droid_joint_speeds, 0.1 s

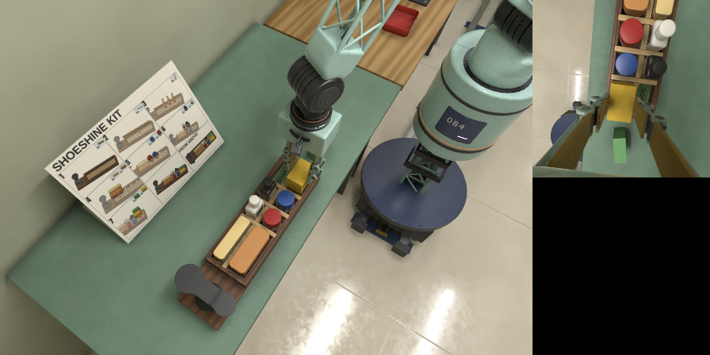R joints 29 37 118 0 26 -29, 612 -320 933, -1 0 -100, 0 -100 0, 49. Torso joints 155. Camera 1091 -119 1814, -40 -27 -88, -55 83 0

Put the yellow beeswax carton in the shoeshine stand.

[0.00, 0.01, -0.01, 0.00, 0.00, 0.00, 0.78, 0.000]
